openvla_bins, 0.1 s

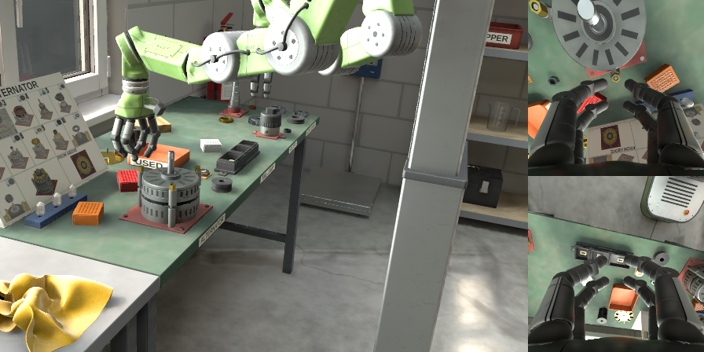R -9 -245 1685, -7 93 36, -8 35 -93, 23, tips 18 -19 146, 18 20 147, -18 19 146, -18 -19 147. L -311 -58 1408, -7 93 35, -59 24 -77, 23, tips 18 19 147, 18 -20 146, -18 -19 146, -18 19 146. Base. Camera 614, 8 -93 -36

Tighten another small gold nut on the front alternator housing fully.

128 128 128 128 128 128 47 128 128 128 128 128 128 128 128 128 128 128 128 132 124 127 130 120 125 47 128 128 128 128 128 128 128 128 128 128 128 128 128 128 128
